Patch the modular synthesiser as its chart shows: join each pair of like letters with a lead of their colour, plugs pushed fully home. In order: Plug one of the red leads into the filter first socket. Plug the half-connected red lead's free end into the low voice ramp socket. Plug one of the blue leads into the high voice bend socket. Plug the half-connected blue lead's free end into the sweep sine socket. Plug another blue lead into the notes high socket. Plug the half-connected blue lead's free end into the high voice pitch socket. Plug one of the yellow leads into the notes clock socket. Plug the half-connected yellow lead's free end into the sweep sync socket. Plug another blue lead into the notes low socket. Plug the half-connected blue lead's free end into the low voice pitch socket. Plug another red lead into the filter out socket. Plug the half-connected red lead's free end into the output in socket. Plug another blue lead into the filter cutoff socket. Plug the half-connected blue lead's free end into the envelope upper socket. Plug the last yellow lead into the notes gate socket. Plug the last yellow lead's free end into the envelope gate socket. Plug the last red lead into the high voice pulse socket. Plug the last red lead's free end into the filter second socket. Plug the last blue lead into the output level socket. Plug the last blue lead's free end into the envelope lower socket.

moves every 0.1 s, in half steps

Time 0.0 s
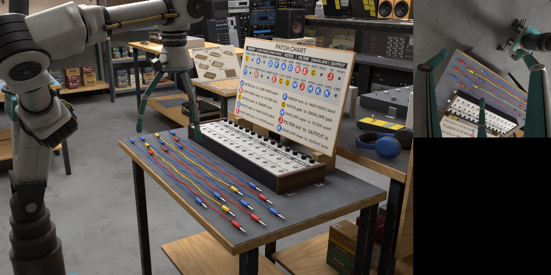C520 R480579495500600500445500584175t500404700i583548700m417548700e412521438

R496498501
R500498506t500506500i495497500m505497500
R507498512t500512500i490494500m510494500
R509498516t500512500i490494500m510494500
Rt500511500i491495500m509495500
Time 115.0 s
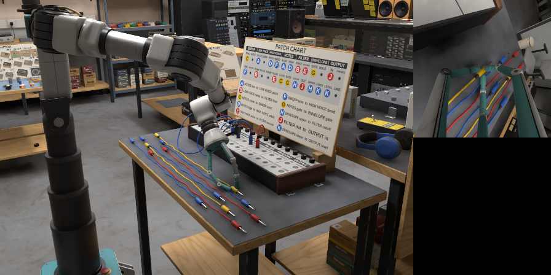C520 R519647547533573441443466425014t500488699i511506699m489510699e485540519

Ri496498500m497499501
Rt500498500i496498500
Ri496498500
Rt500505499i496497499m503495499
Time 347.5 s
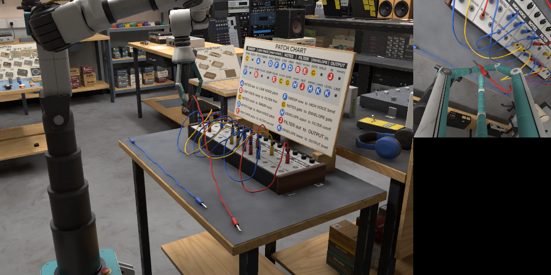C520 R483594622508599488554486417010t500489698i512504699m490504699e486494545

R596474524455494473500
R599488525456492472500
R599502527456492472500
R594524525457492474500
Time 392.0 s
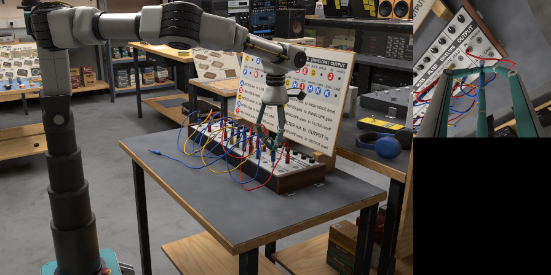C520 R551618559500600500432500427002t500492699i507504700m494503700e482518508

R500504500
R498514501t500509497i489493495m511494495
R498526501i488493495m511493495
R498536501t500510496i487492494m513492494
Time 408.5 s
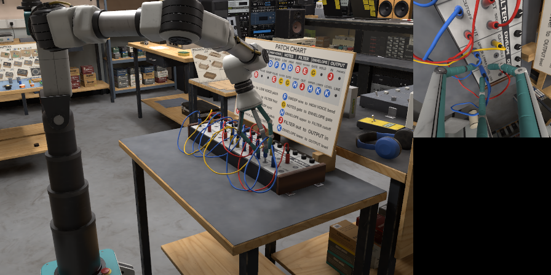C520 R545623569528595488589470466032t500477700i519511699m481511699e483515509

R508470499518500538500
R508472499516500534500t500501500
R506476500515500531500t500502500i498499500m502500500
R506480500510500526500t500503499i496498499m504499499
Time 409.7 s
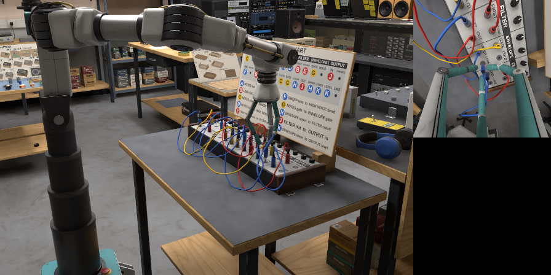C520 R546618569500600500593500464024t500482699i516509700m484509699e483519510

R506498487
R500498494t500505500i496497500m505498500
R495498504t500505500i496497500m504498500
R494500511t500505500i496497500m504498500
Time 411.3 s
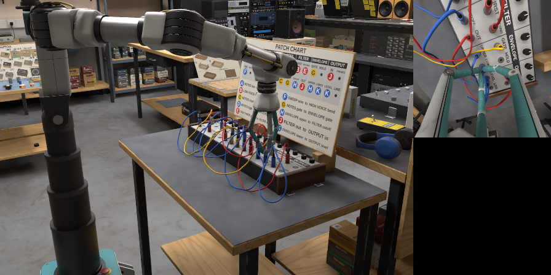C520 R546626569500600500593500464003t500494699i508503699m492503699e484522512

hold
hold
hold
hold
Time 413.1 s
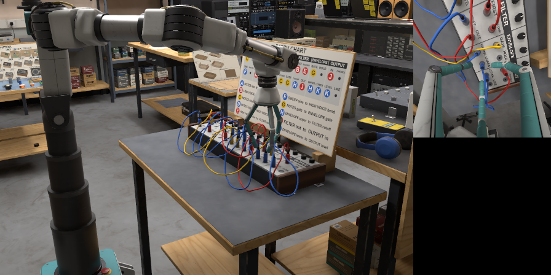C520 R546621569500600500593500464053t500467699i528516699m470517699e483519510

R465388484m502499500
R446384472t500499500m505497500
R425394459t500503500
R409408451t500504500
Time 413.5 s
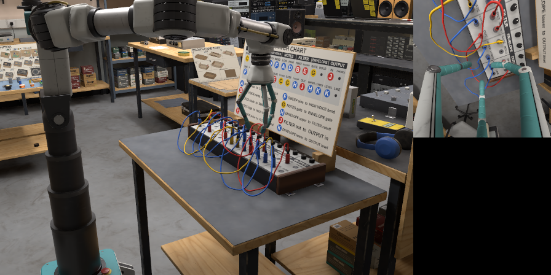C520 R539601564501600500593499464053t500465699i527516700m472516699e478511500

R395428443
R387442440t500502500e434486406
R383456435
R381464436
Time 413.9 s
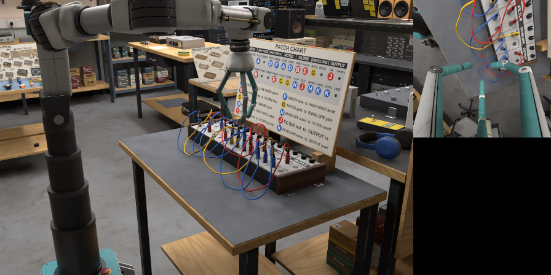C520 R522590554501600500593499464051t500468699i527516700m472516699e467507483

R378474433
R379480435
R381486436
R387488440
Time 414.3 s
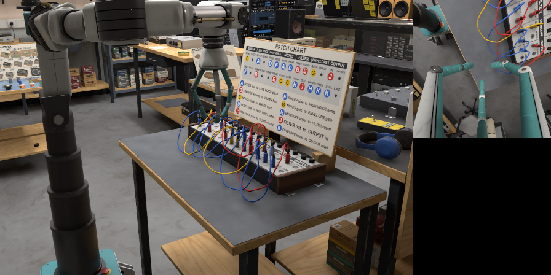C520 R502587543501600500593499464050t500469699i527516700m472516699e453512468

R404492448
R424496462
R454498478
R477498490
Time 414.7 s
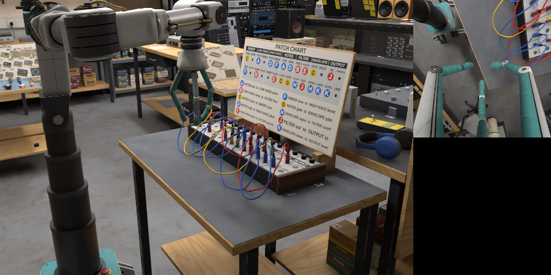C520 R488586535501600500593499464050t500469699i527516700m472516699e441517460

hold
hold
R496498501
hold
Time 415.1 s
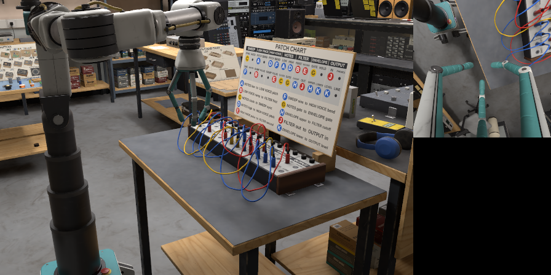C520 R487586535500600500593500464050t500469699i527516700m472516699e441517460

hold
hold
hold
hold
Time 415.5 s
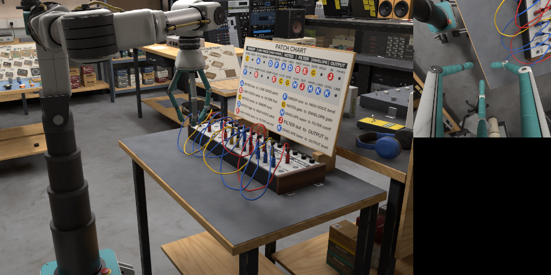C520 R487586535500600500593500464050t500469699i527516700m472516699e441517460

hold
hold
hold
hold
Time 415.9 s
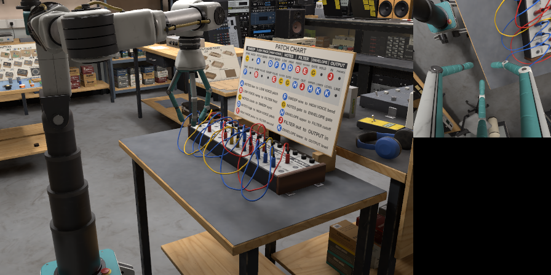C520 R487586535500600500593500464050t500469699i527516700m472516699e441517460

hold
hold
hold
hold
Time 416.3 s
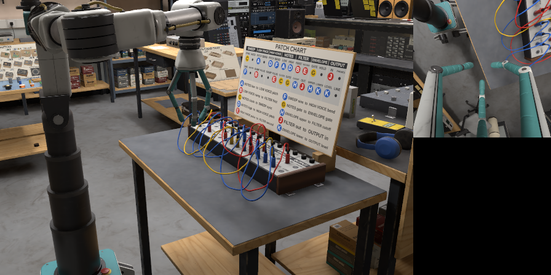C520 R487586535500600500593500464050t500469699i527516700m472516699e441517460

done
